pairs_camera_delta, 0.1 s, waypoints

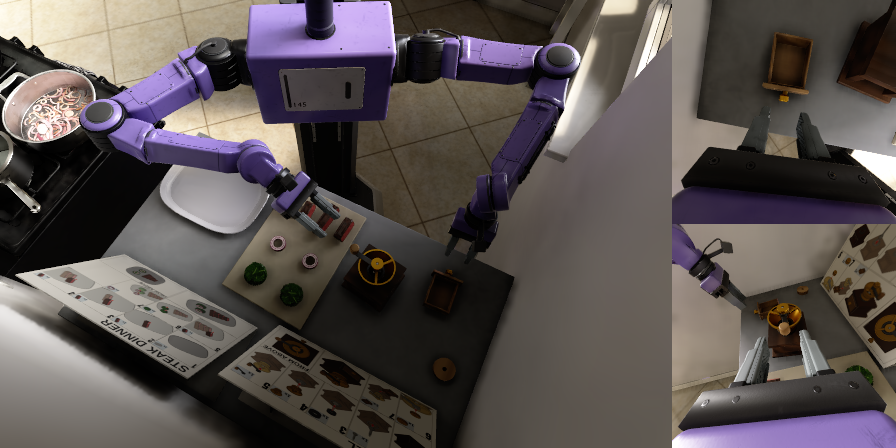R -20 -1 954, 74 64 22, -56 76 -32, 44. L 301 72 1041, -13 66 74, -91 -38 18, 38. Base. Camera 1074, -1 -40 -92

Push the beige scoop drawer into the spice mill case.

R: position x=-1 y=+1 z=+0 | L: position x=+1 y=+2 z=+2 rotation rx=+0.1 ry=+0.3 rz=-0.3 | base forward=+0 left=+0 turn_left=+0.0
